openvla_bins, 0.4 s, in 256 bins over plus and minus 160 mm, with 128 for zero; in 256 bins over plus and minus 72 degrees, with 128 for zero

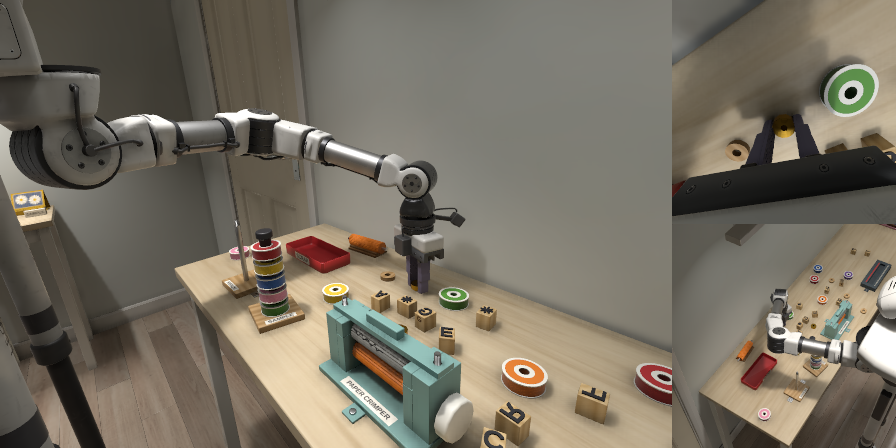R 174 126 762, 8 95 31, 37 26 -89, 27. Base. Camera 389, -8 -95 -32

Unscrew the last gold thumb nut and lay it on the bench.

128 126 127 128 128 128 97 128 128 128
